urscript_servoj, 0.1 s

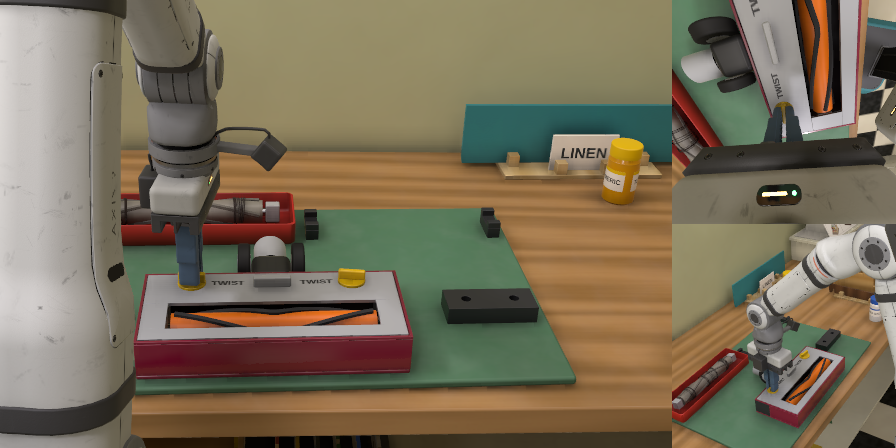R joints -14 13 120 0 47 92, 471 102 73, 1 0 -100, -98 -22 -1, 5. Torso joints 418. Base. Camera -309 -279 587, 85 24 -47, 29 -96 3
servoj([-0.2456, 0.2227, 2.0960, -0.0074, 0.8173, 1.6008])
rq_move(243)
set_torso([0.418])
set_base([0.000, 0.000, 0.0000])

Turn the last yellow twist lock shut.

servoj([-0.2456, 0.2233, 2.0958, -0.0073, 0.8171, 1.6091])
rq_move(185)
